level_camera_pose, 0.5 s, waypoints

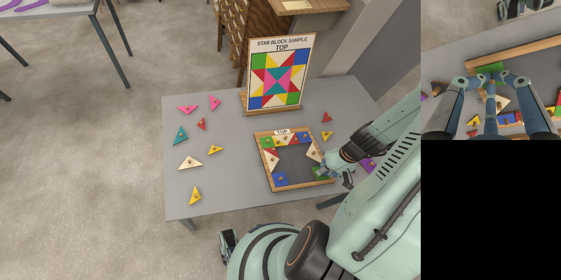R 436 689 255, 0 100 -1, -80 0 61, 7, tips 0 -9 146, 10 6 146, -12 7 146. Base. Head -8 60. Camera 722, 0 87 50, 100 0 0
R609672314500600499420500561007t500500500i500500500m500500500 B500500500 E500500

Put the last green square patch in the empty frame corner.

R609669313500600499420500561029t500485500i511507500m489507500
